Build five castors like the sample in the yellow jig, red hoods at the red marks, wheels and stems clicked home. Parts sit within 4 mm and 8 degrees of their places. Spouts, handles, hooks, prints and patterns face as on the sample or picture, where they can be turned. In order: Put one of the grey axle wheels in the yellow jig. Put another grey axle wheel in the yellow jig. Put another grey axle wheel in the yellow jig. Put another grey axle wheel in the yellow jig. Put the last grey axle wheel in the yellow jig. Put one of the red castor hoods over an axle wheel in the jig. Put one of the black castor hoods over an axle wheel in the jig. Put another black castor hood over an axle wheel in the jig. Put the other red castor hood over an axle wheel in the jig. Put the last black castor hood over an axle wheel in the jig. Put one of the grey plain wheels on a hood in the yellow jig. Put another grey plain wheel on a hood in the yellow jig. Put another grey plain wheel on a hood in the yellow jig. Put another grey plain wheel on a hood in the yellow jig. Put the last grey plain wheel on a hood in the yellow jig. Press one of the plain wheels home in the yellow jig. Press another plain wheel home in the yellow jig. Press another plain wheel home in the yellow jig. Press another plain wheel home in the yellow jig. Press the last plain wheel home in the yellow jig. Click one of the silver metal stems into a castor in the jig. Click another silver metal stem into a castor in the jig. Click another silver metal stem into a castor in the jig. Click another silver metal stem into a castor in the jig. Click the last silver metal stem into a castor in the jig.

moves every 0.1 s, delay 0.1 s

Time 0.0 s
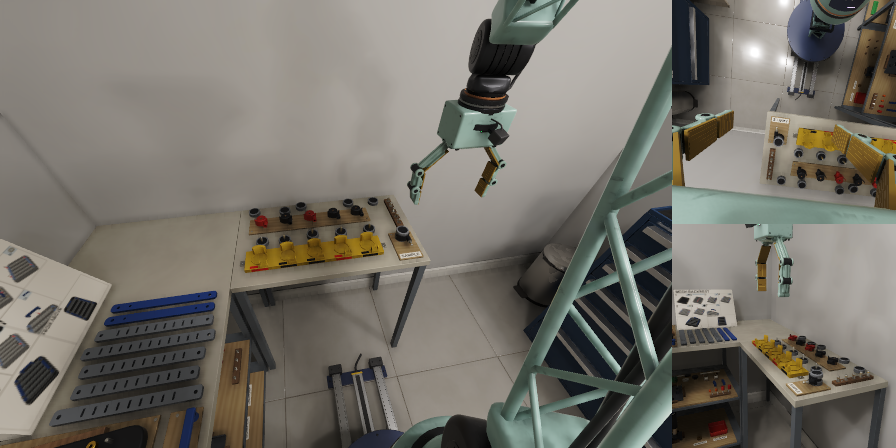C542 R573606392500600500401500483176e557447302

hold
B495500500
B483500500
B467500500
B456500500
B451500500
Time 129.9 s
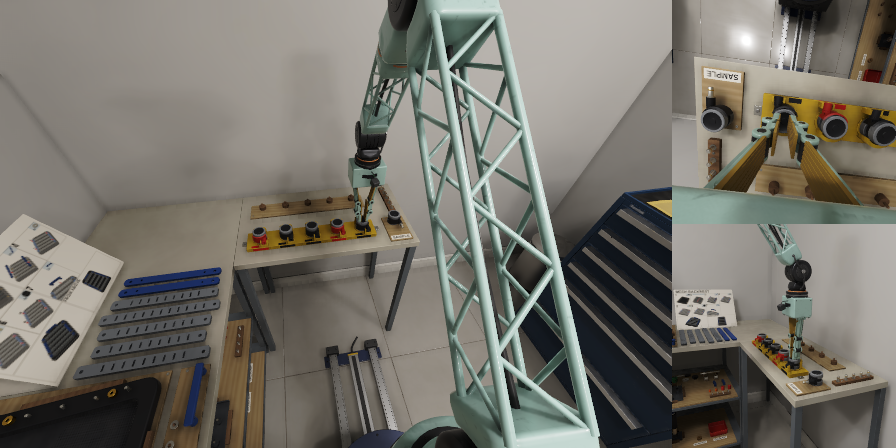C542 R525673453500600500401500483016e534499377

R501484501499498499500
R502479503499496498500
R507483507497491496500
R512490511496486494500
R515497514495483492500
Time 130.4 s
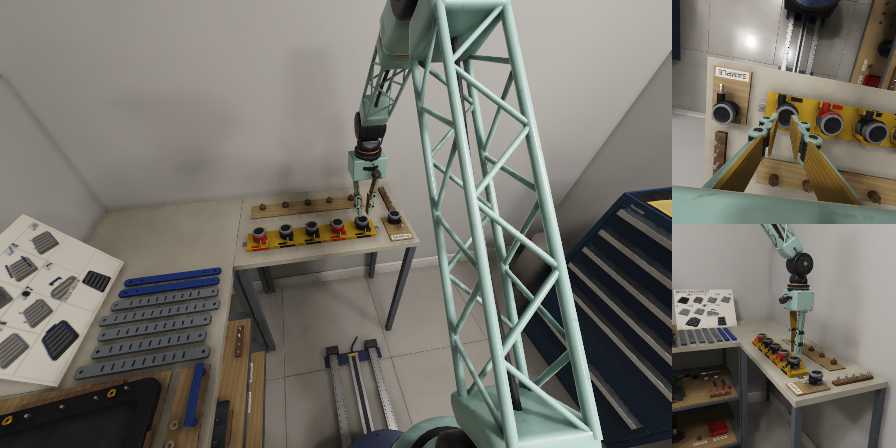C542 R528665455504600498403503474023e534497375

R515500513495483491500
R514500513495483490500
R514501513496482490500
R514501513496482491500
R514500513496482491500
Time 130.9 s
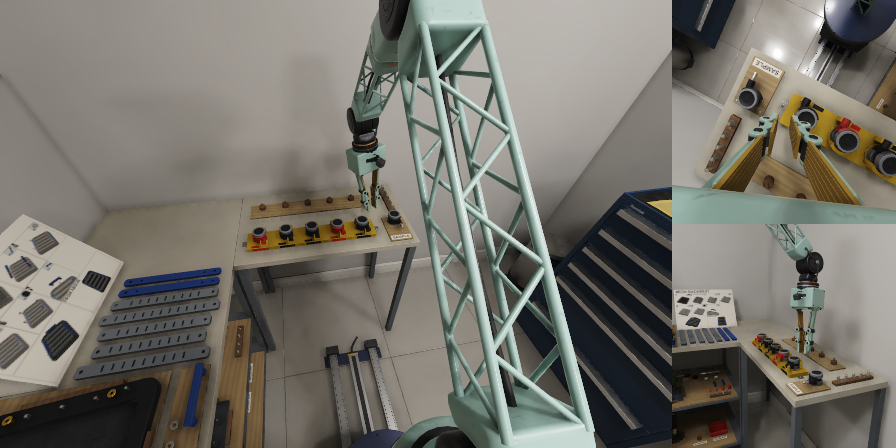C542 R534665461518598493415512448023e531503379

R514500513496482490500
R513501513496482490500
R514501513496482490500
R514500513496482490500
R514500513496482491500
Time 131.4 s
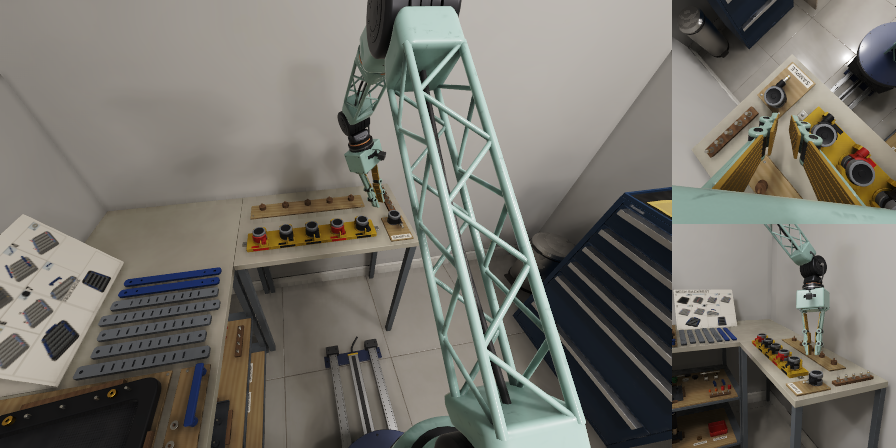C542 R543665468536593493442517421023e526511384

R514500513496482491500
R514501513496482490500
R513501513496482490500
R513500513496482491500
R514499513497482491500
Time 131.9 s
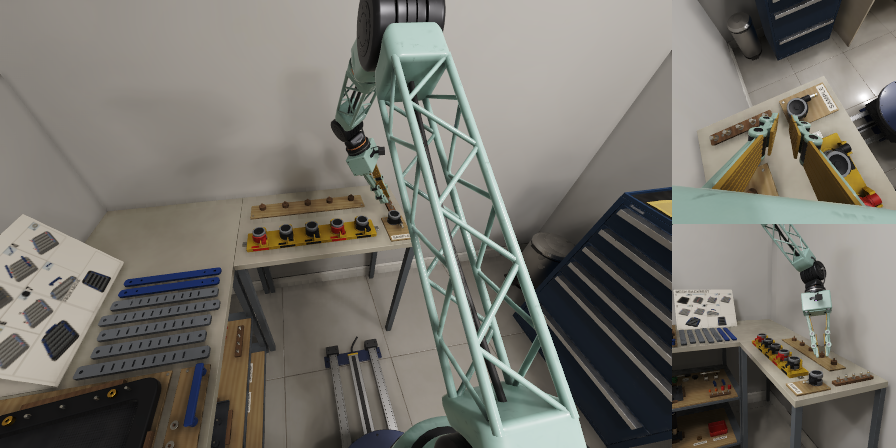C542 R549665474549587499469516406023e523515387

R513500514497482491500
R513501513496482491500
R514502513496482491500
R514503512496482491500
R512507511496482491500
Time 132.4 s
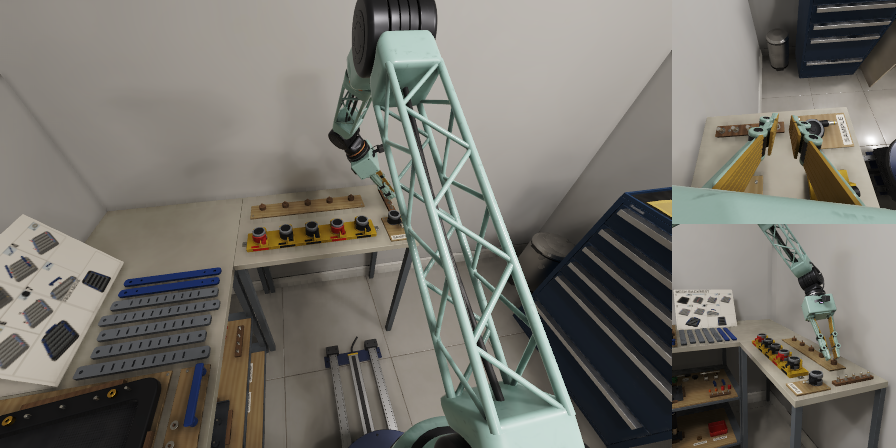C542 R556665481560579509502510401023e522517388

R510512510496483491500
R508521508497484492500
R505529506498487493500
R503533502499492496500
R500532500
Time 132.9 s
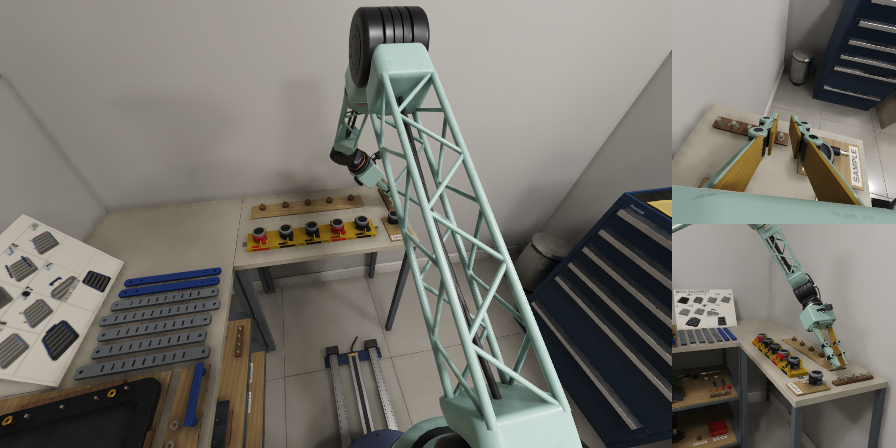C542 R561673486566572522531501405023e520523391

R500523499
R499516500
R500507500
R500503500
hold
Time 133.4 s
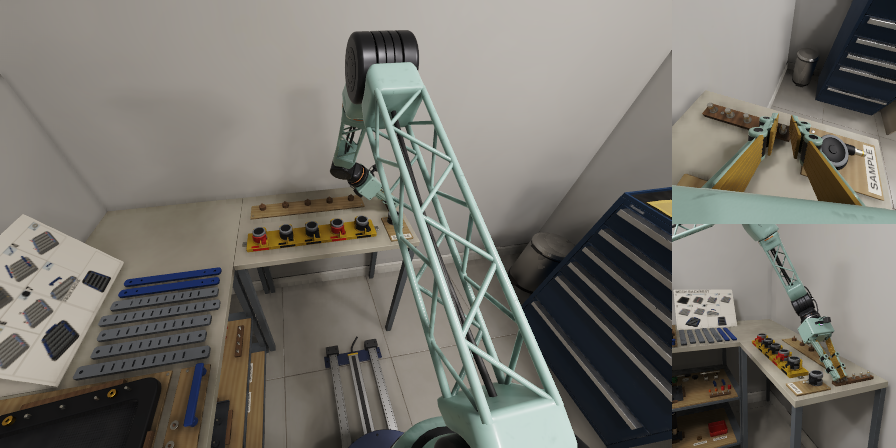C542 R562684486567571524533500406023e519531395

hold
R500500500500500500477
hold
hold
hold
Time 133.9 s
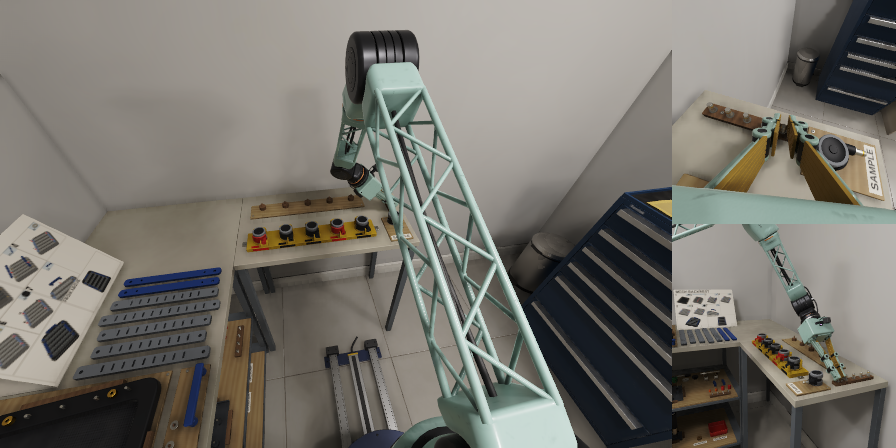C542 R562684486567571524534500406010e519531395

hold
hold
R500499500
R500491500
R500481500
R499468498502502502500
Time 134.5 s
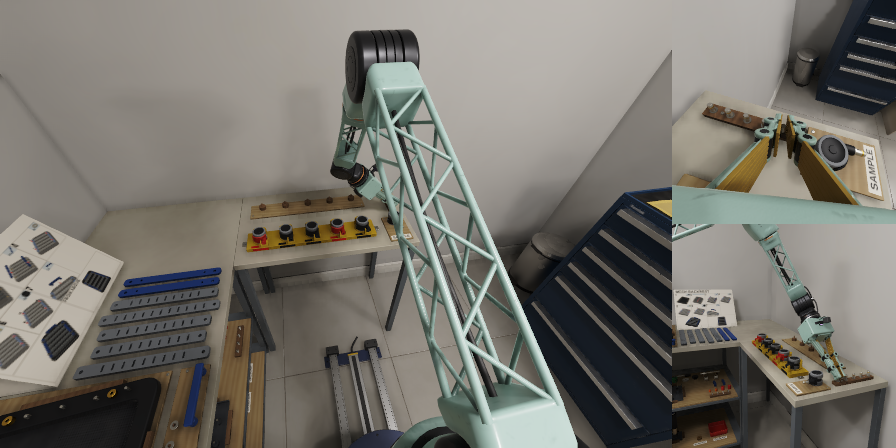C542 R562683486567571524534500406009e519530394

R498461495505504505500
R495464488508507508500
R493474483510508511500
R491485479511509511500
R491491477512510512500
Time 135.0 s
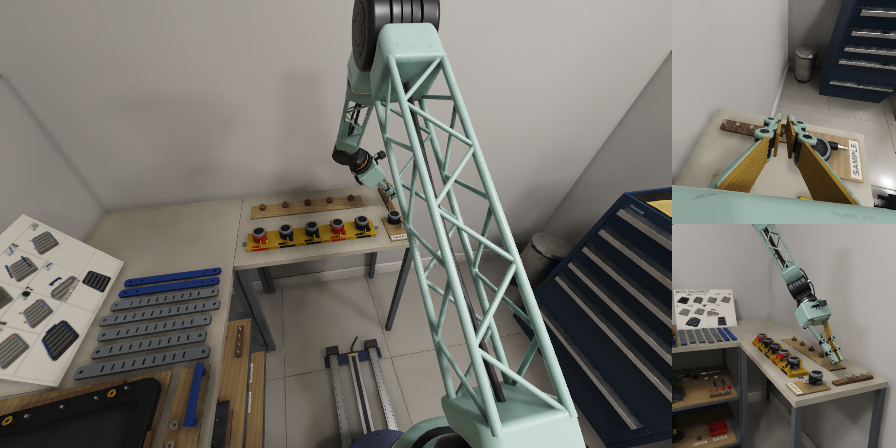C542 R560666482561574528526514404009e522512385

R490496476512510512500
R490499474511509512500
R489500473511509512500
R489500474511510512500
R489500474510510512500
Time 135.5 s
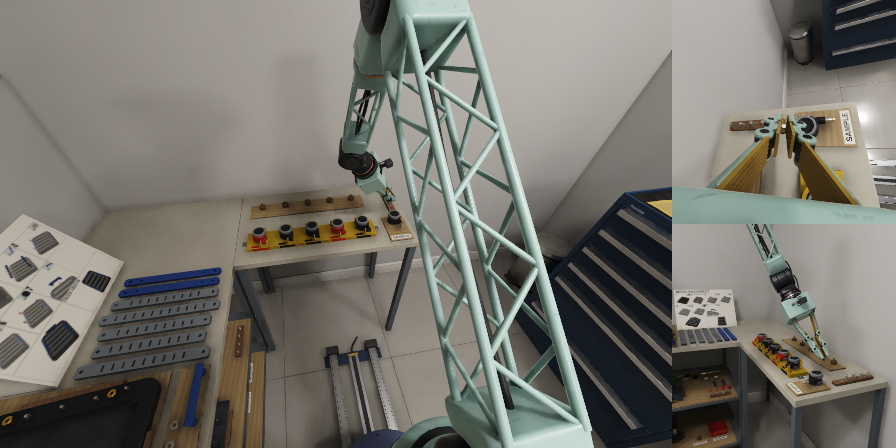C542 R554664469551578537505540408009e524499375

R490501474510509512500
R490500474511509511500
R490501475511508511500
R490501477510508510500
R491500477509508510500
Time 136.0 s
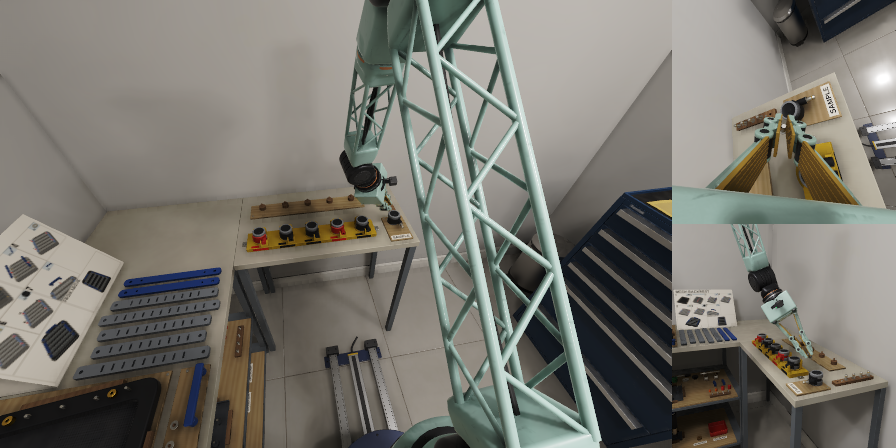C542 R548664455540578547480558421009e524490367

R491500477509509511500
R491501477510509511500
R491501476511509511500
R490500475511509511500
R489500475512509511500
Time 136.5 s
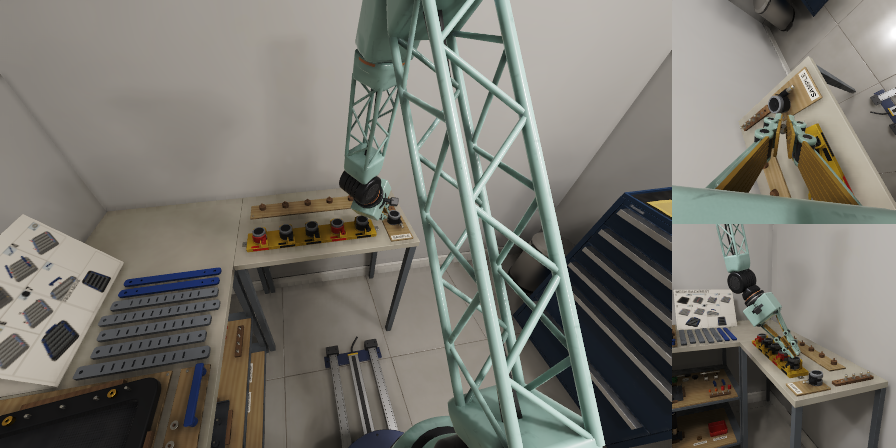C542 R544664444534576556459565436009e522487364

R489501475512509511500
R489502475512509511500
R490503474512509511500
R490506476512509511500
R491512479512510511500
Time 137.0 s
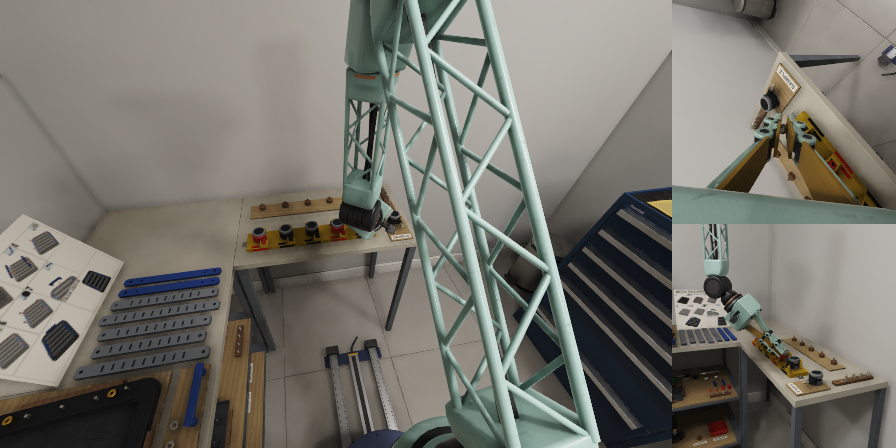C542 R537664429529568568435566462009e514490365

R492521485512510511500
R494530492512509510500
R497536500511507509500
R498537508507504505500
R498530513503502502500
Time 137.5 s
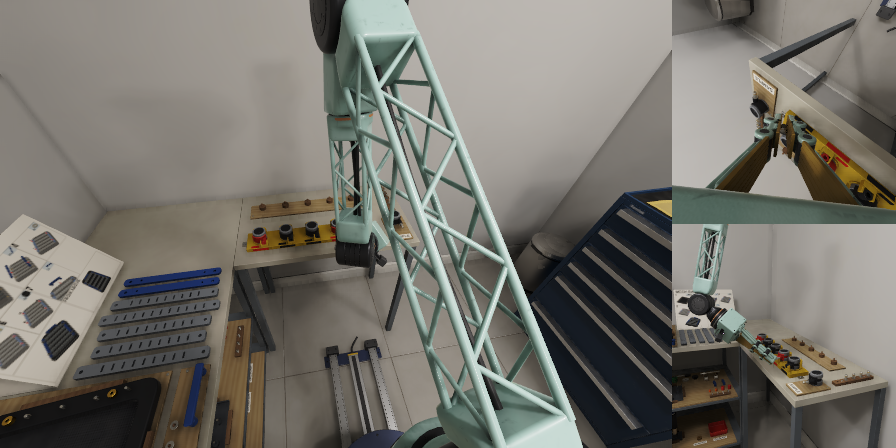C542 R534676424528559576420558483009e505509378

R497517514
R498505511
R499500506
hold
hold
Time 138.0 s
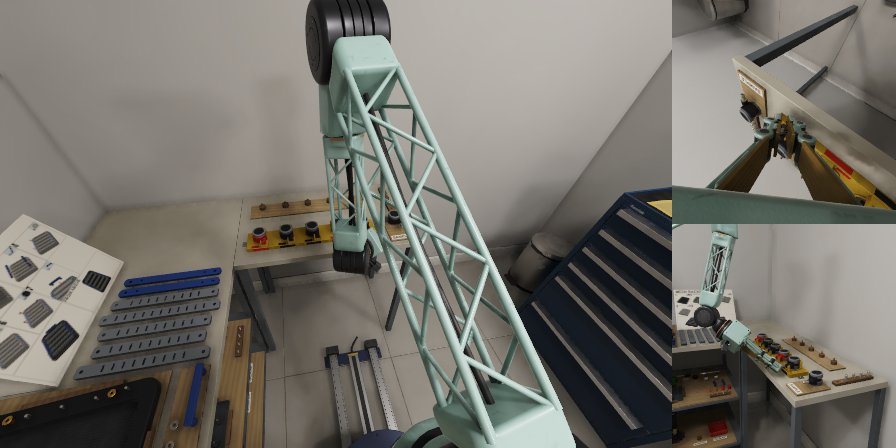C542 R533684430528558577419557486009e503518384

hold
R500500502
R499500505
R499500507
R499500509
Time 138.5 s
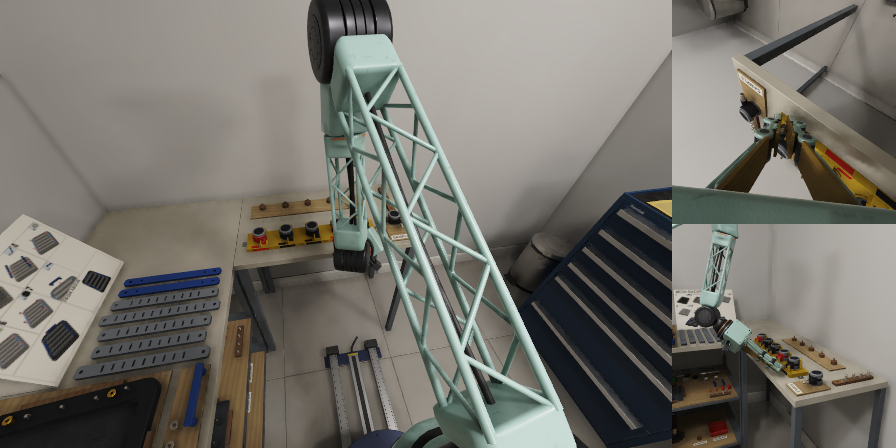C542 R533684431528558577419557486009e503518384

R499500509
R498500508
R499500505
hold
hold
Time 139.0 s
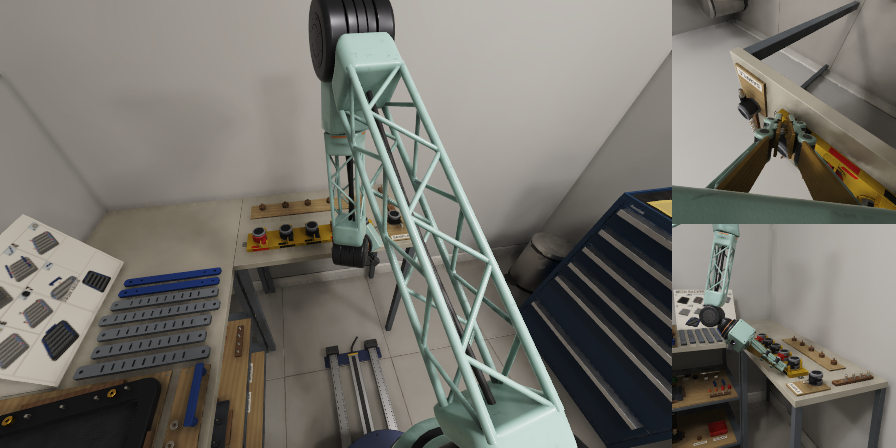C542 R532684434528558576419557486009e504517383

R500500500500500500500
hold
hold
hold
R500500500500500500514
hold
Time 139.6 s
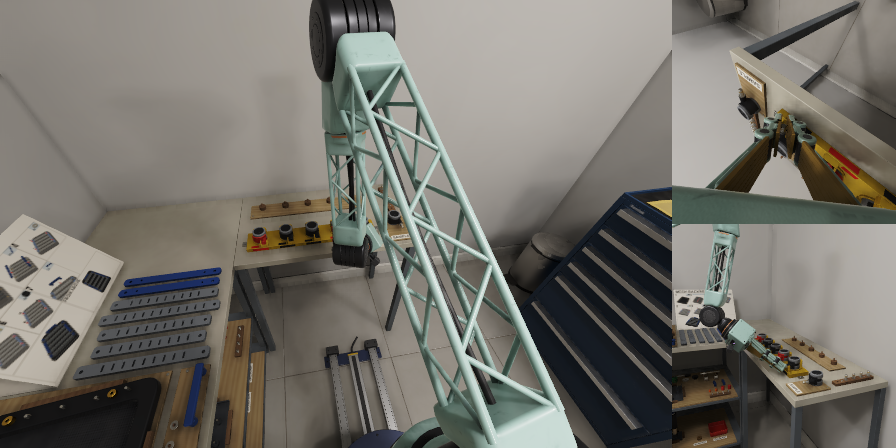C542 R532684434528558576419557486009e504517383

hold
hold
hold
hold
R497495494
R494487487
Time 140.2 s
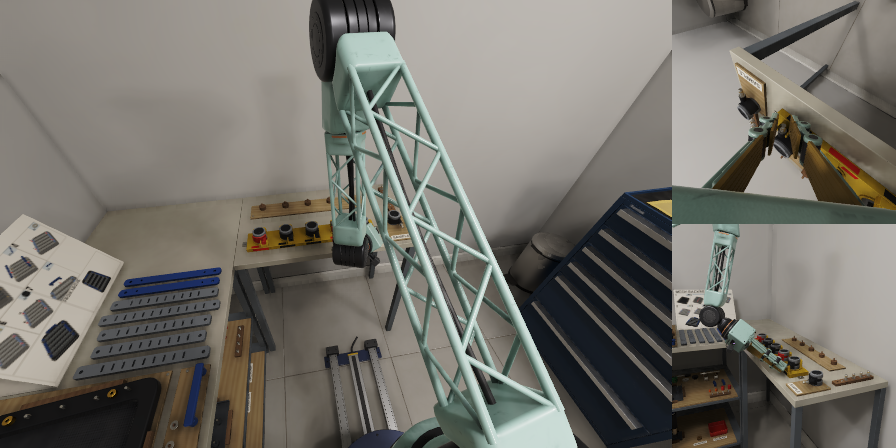C542 R532684434528558576419557486023e504517383

R493475484498498498500
R496467488495497495500
R500466497492494492500
R503470507489492490500
R508479517486491489500
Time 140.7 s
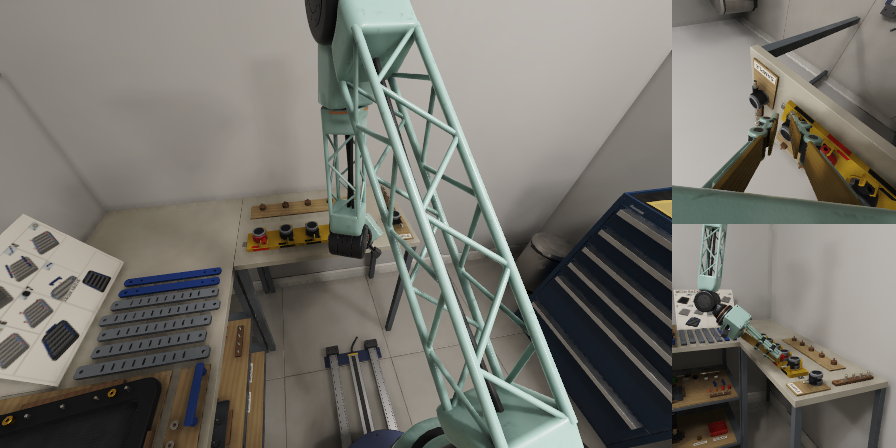C542 R530670429528561574426562476023e504502372

R510485523486491489500
R511493526486491489500
R512497527487491488500
R512499527487491488500
R512500526488491489500
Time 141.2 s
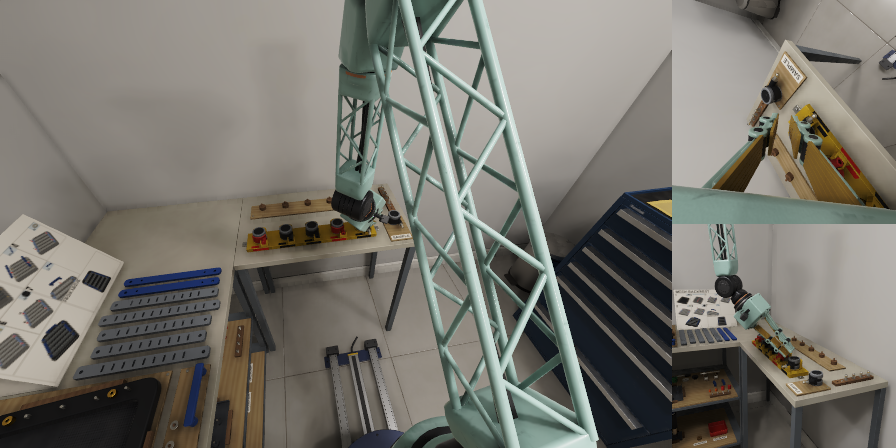C542 R536665442531572562446567450023e516489364

R511500525488491490500
R511500524489491490500
R511499524489491489500
R511499523490491489500
R509499523490492490500
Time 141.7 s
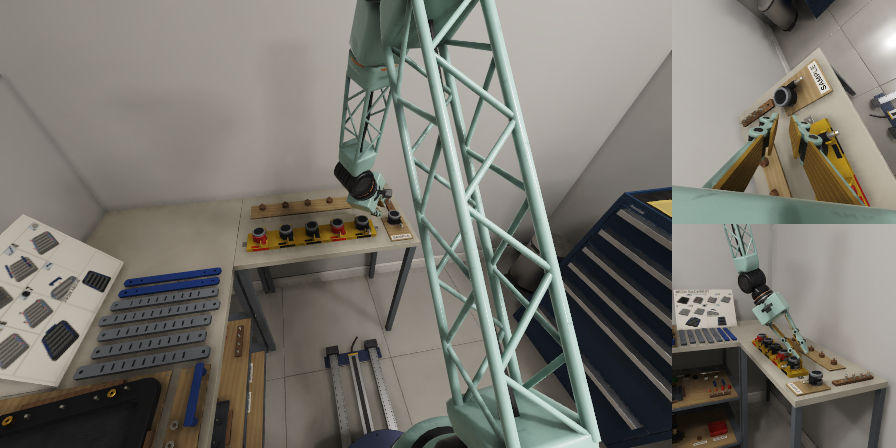C542 R542665456537578550470561427023e521490367

R510500522490492490500
R510500523490492490500
R511500524489492489500
R511500525489491489500
R511500525489491489500
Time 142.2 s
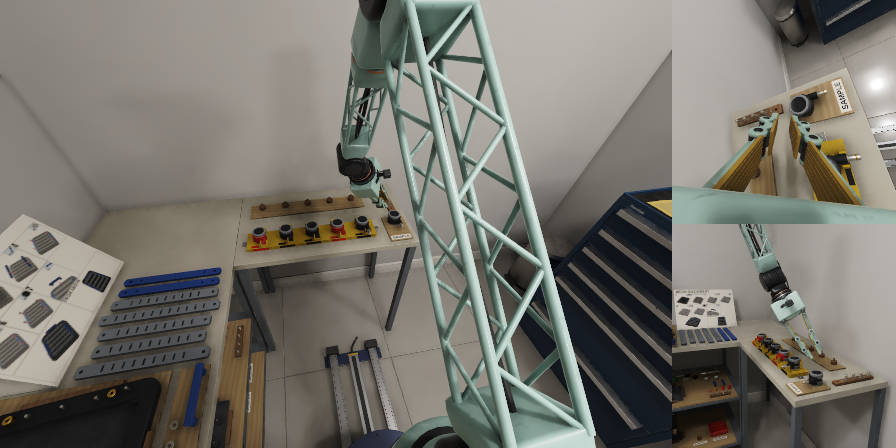C542 R548665468545580539491548413023e522497373

R512500525489490488500
R511500527488490488500
R512499528488490487500
R512499528488490487500
R512500527488490487500
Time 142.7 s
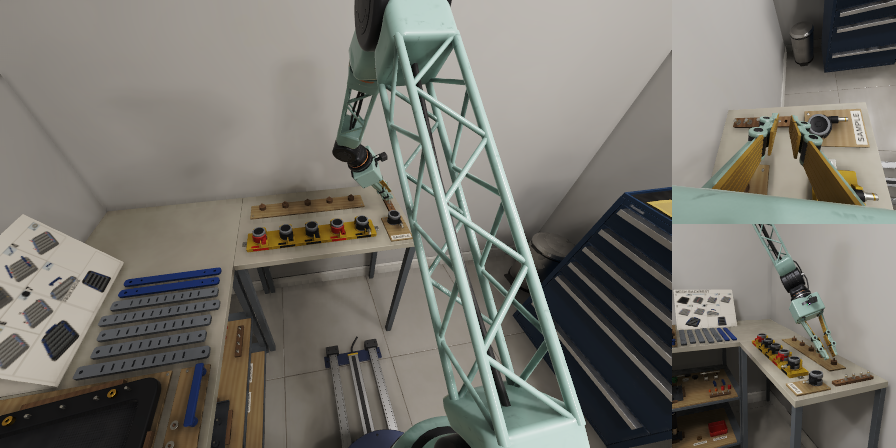C542 R554665482555578529514526404023e522508382

R513502528489490487500
R513506528489489487500
R511516524491491489500
R508529518493493491500
R505536511497495493500
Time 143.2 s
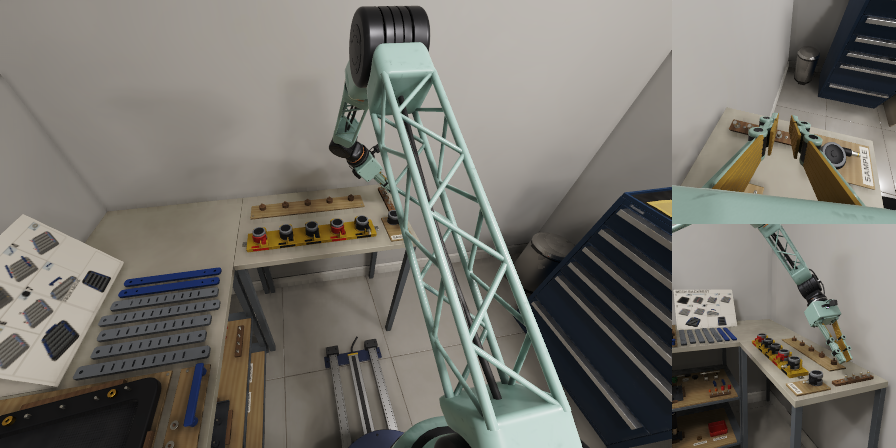C542 R559671494565573522531501405023e520526393

R502535505500497496500
R500527501
R500519500
R500511500
hold
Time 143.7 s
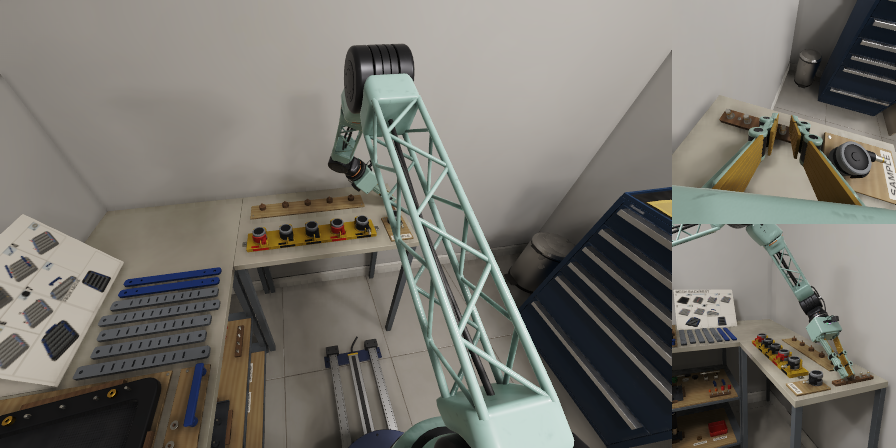C542 R560684495567570523533500406023e519537398

hold
hold
R500500500500500500477
hold
hold
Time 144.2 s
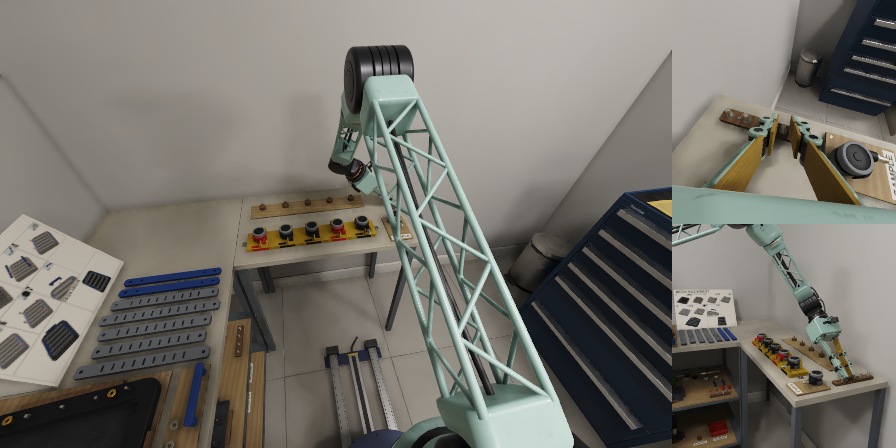C542 R560684495567570524533500406022e519537398

hold
hold
hold
hold
R500494500
R500485500
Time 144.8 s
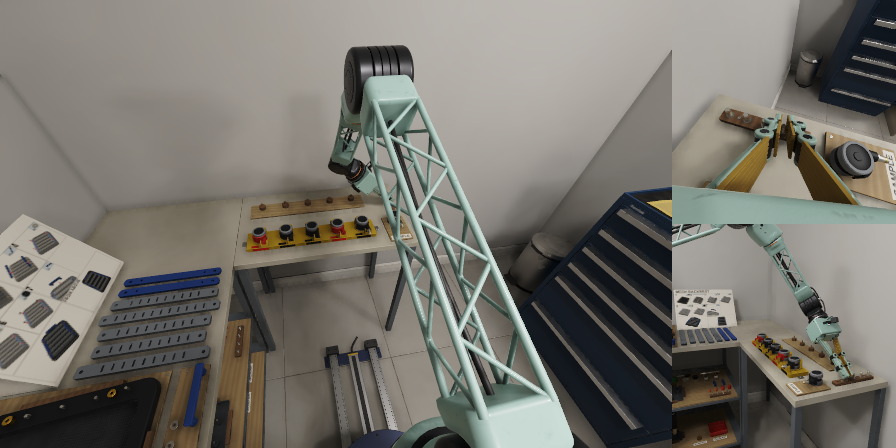C542 R560684495567570524533500406009e519537398

R498471497501501502500
R497459494503502504500
R493458488506505507500
R487468480509508510500
R483482474511510511500
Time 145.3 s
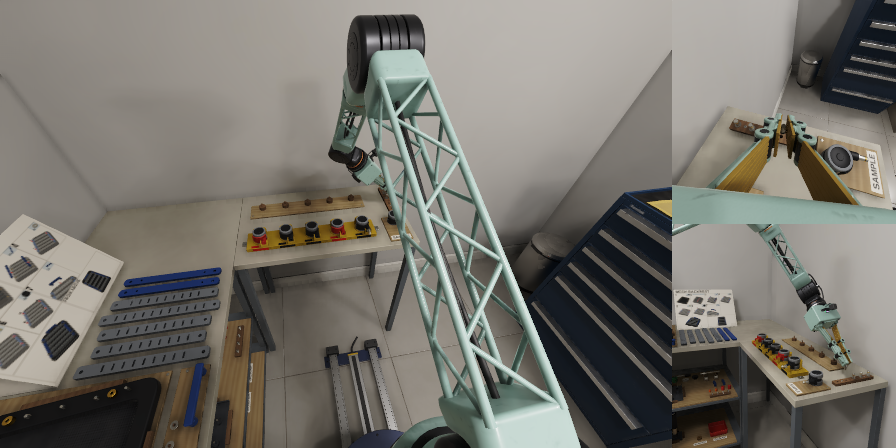C542 R558669493564572526531507405009e520522391

R481491471511510511500
R481497470511510511500
R481501470511510512500
R480501469511510512500
R480501469511510513500
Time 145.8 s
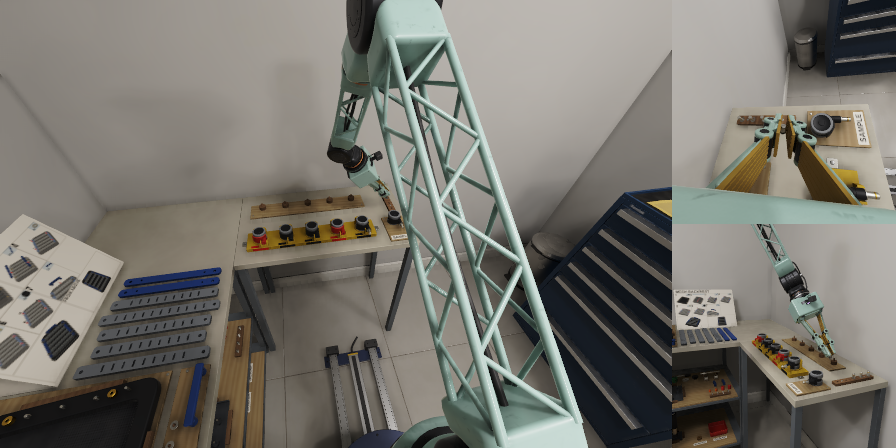C542 R548664477553577535509535407009e518503377

R480501469511509513500
R481500470510509512500
R481501471510509512500
R482501471510509512500
R483501472510509511500
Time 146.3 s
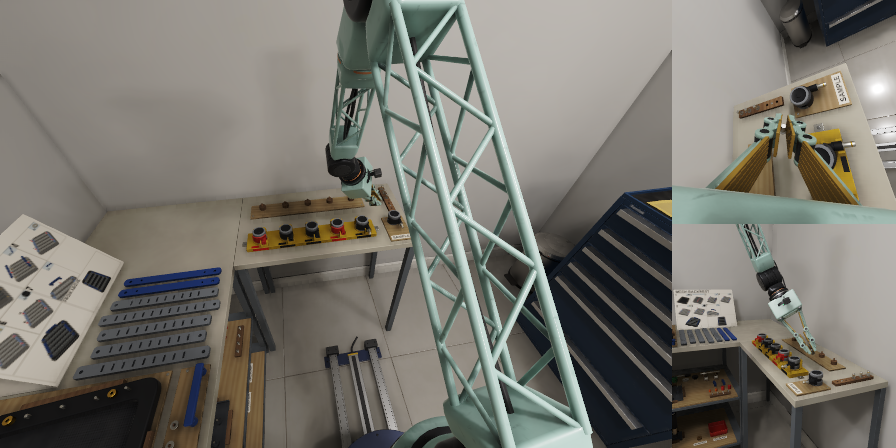C542 R538664463544579543488553416009e516495370

R483500473510509510500
R483501474510508510500
R483500474510508510500
R483500474510508511500
R483501473510509511500
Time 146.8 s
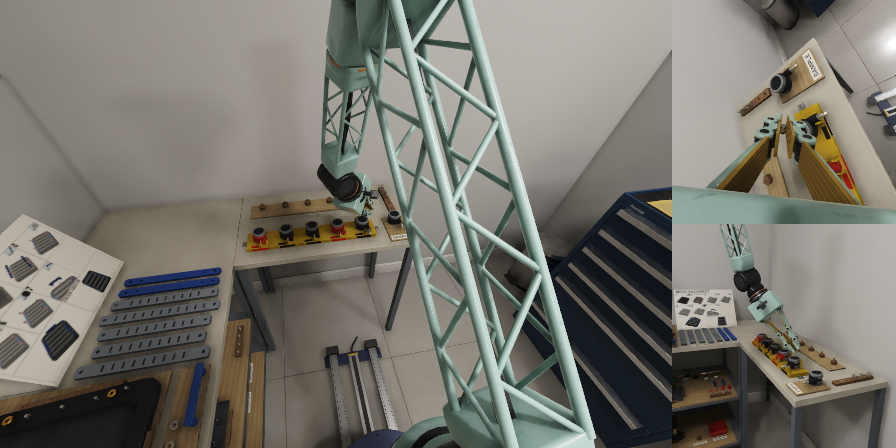C542 R528664448535576554464565433009e511488362

R482501472510509511500
R481500472511509511500
R481500471512509511500
R480500470512509511500
R480501470512509511500
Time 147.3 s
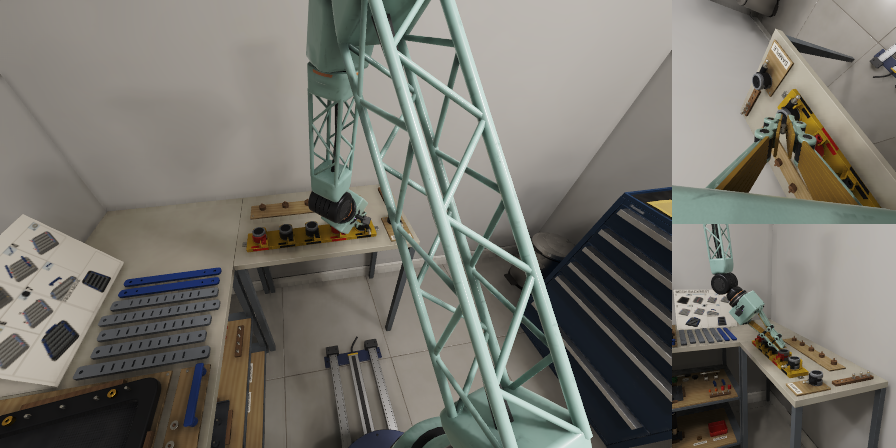C542 R520664434530571564443567452009e503488359

R481505472512510511500
R482511473512510511500
R485522480512509510500
R490534489511508509500
R493541499508506507500
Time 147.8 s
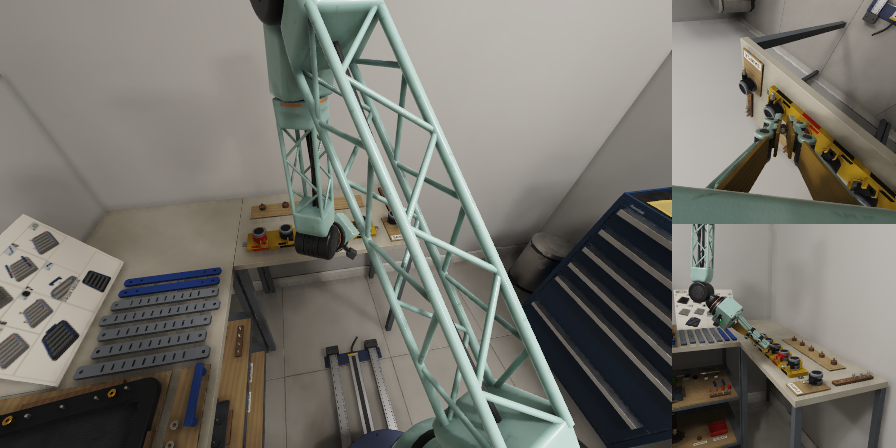C542 R509670420528561574423560479009e482503363

R496539507
R497528513501501501500
R498515515
R498504511
hold
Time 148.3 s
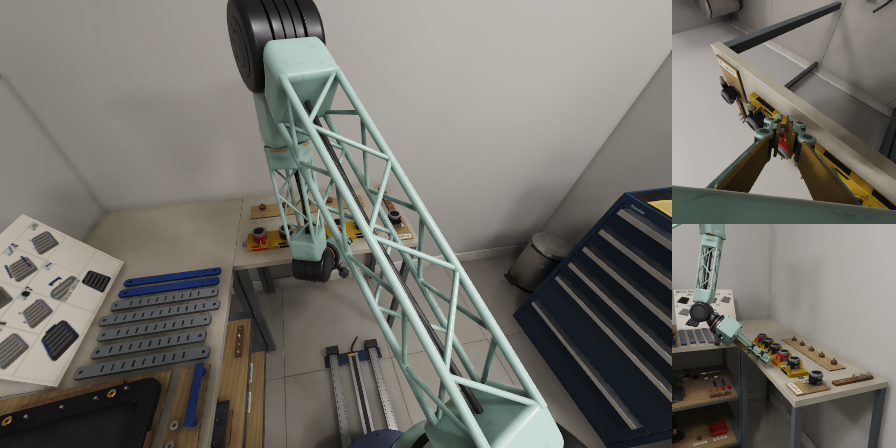C542 R507684424529558576420558487009e477517371

hold
hold
hold
hold
R500500502
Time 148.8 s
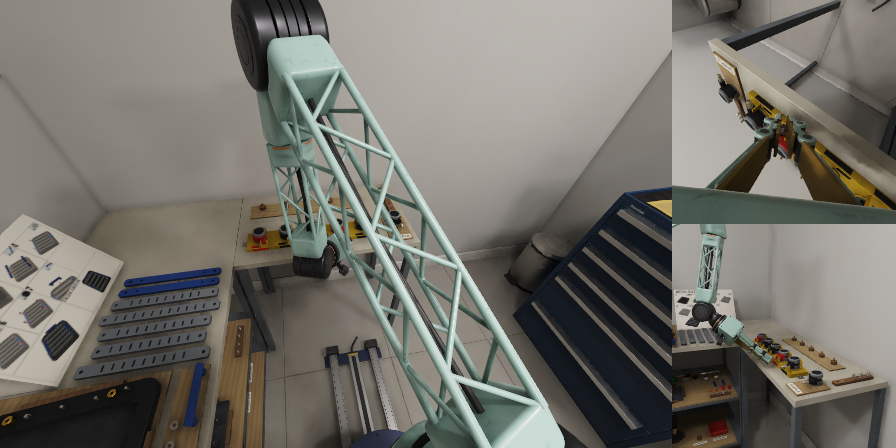C542 R507684425528558576419557486009e477517371

R499500505
R499500508
R499500509
R498500509
R498500509
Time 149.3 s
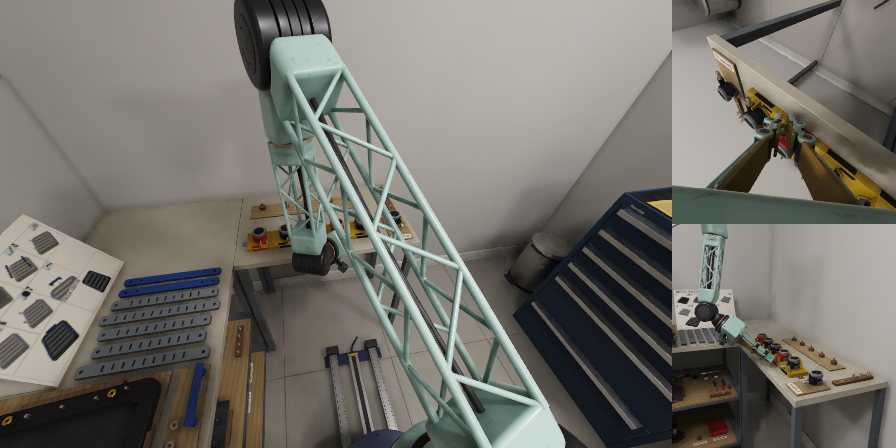C542 R507684428529558576419558486009e478517371

hold
hold
hold
R500500501
R500500501500500500514
